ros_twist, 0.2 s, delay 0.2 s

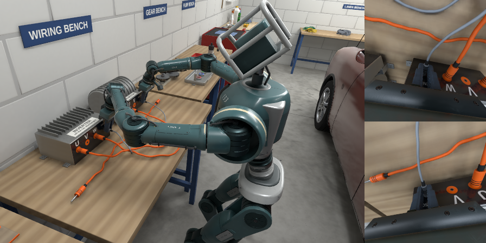R 632 -256 67, 27 0 -96, -2 100 0, 11. L 628 85 68, 27 1 -96, 1 100 1, 11. Base. Camera 3 875 685, 28 -82 -50, -93 -35 6

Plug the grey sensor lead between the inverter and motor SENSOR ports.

right_twist: {linear: {x: -0.001, y: 0.000, z: 0.002}, angular: {x: 0.00, y: 0.00, z: 0.00}}
right_gripper: {position: 0.028}
left_twist: {linear: {x: 0.000, y: 0.000, z: 0.000}, angular: {x: 0.00, y: 0.00, z: 0.00}}
left_gripper: {position: 0.027}
cmd_vel: {linear: {x: 0.000, y: 0.000}, angular: {z: 0.00}}
